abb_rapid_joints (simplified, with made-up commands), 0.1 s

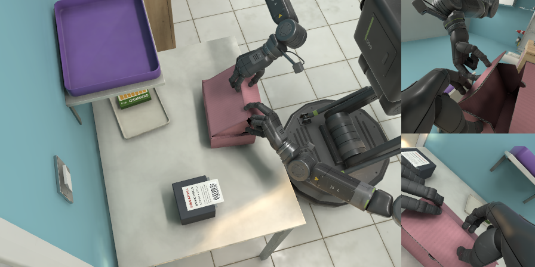R joints 102 29 -90 117 47 -84 84, 513 -32 170, 18 2 -98, 98 11 18, 33, tips 15 23 124, 24 70 125, 6 71 125, -10 40 66, -21 39 59. L joints 68 56 -82 105 35 24 4, 528 75 144, 65 -64 -40, 13 62 -77, 61, tips 15 -9 125, 24 -87 125, 6 -83 125, -10 -41 62, -21 -40 55. Torso joints 203. Base. Camera 809 612 1249, -10 -43 -90, -97 25 -2
T_ROB_R: MoveAbsJ [102.2,28.8,-89.8,116.6,47.4,-84.1,83.7], v10, fine, tool0;
T_ROB_R: g_MoveTo 32.6;
T_ROB_R: Set_thumb [14.6,23.1,124.3];
T_ROB_R: Set_index [23.6,70.5,125.4];
T_ROB_R: Set_middle [6.4,70.9,125.3];
T_ROB_R: Set_ring [-9.8,40.1,66.2];
T_ROB_R: Set_little [-20.8,39.2,59.3];
T_ROB_L: MoveAbsJ [67.7,56.3,-82.0,105.5,35.2,24.1,4.1], v10, fine, tool0;
T_ROB_L: g_MoveTo 61.0;
T_ROB_L: Set_thumb [15.1,-9.0,124.8];
T_ROB_L: Set_index [23.7,-86.8,125.3];
T_ROB_L: Set_middle [5.8,-83.2,125.3];
T_ROB_L: Set_ring [-9.7,-40.5,61.5];
T_ROB_L: Set_little [-21.5,-40.0,55.5];
Set_torso [203.1];
Set_base [0.0,0.0,0.0];

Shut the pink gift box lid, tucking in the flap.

T_ROB_R: MoveAbsJ [101.9,28.7,-90.1,116.9,46.4,-84.1,84.1], v30, fine, tool0;
T_ROB_R: g_MoveTo 32.3;
T_ROB_R: Set_thumb [15.0,23.4,124.9];
T_ROB_R: Set_index [23.4,70.6,125.4];
T_ROB_R: Set_middle [6.4,71.0,125.3];
T_ROB_R: Set_ring [-9.9,40.9,65.8];
T_ROB_R: Set_little [-21.4,39.4,58.6];
T_ROB_L: MoveAbsJ [75.7,57.2,-87.6,106.3,33.7,20.5,13.1], v400, fine, tool0;
T_ROB_L: g_MoveTo 59.8;
T_ROB_L: Set_thumb [15.9,-9.3,124.9];
T_ROB_L: Set_index [23.1,-84.5,125.5];
T_ROB_L: Set_middle [6.8,-83.2,125.3];
T_ROB_L: Set_ring [-9.7,-40.5,63.5];
T_ROB_L: Set_little [-21.5,-38.9,57.5];
Set_base [0.1,0.0,0.0];
